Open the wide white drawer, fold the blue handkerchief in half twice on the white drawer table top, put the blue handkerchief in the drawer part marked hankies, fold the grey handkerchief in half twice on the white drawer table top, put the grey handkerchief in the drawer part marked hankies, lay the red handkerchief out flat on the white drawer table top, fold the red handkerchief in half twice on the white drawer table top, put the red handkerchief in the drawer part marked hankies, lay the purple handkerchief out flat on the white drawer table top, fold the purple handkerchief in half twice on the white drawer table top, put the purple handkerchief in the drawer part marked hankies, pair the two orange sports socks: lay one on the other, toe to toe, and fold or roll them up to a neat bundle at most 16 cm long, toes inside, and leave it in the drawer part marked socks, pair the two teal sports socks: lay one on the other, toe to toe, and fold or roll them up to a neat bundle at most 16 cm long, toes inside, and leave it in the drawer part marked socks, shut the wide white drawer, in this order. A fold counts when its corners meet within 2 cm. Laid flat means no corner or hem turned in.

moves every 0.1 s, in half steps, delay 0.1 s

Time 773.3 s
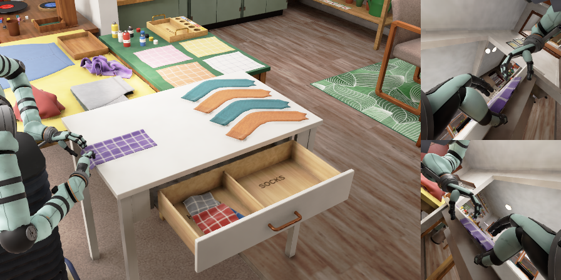C533 R394752585509564576508423564052t513507605i518572605m503572605e373724466 L378752610573565478438576519052t513493605i518428605m503428606e298700676

R501500521
R501502525
R501502525
R500500513
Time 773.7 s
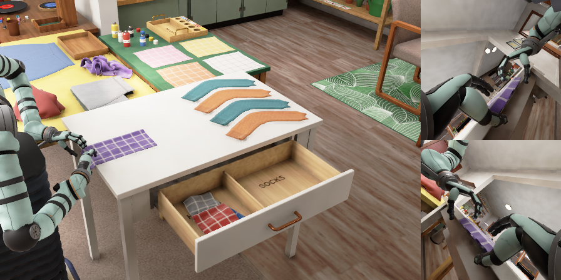C533 R394752589509564576508423564052t513507605i518572605m503572605e374725470 L378752610573565478438576519052t513493605i518428605m503428606e298700676

R498500504 L497500496
hold
hold
hold
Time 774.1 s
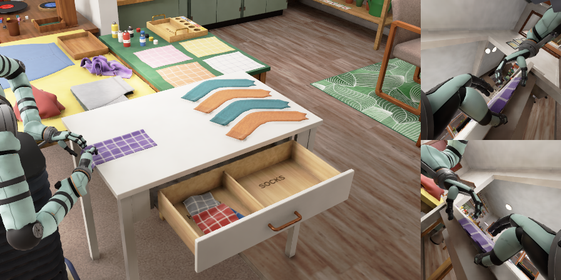C533 R395752591509564576508423564052t513507605i518572605m503572605e375726472 L378751610573565478438576519052t513493605i518428605m503428606e298700676

R498500495t500502500i500497500m500497500
Rt500504500i500495500m500495500
R496500494t500504500i500495500m500495500
R497500492t500504500i500495500m500495500
